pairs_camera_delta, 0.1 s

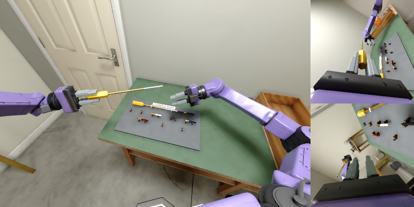R 91 -15 628, -94 27 21, 33 86 38, 24. L -240 -30 498, 98 -15 14, 6 86 51, 22. Base. Head -12 47. Camera 639, 0 -68 -73

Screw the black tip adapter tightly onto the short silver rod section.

R: position x=+8 y=+24 z=+34 rotation rx=+33.0 ry=+0.8 rz=-13.8 | L: position x=+0 y=-1 z=-1 rotation rx=-37.0 ry=+5.8 rz=-5.5 grip=-22 | base forward=+0 left=+0 turn_left=+0.0
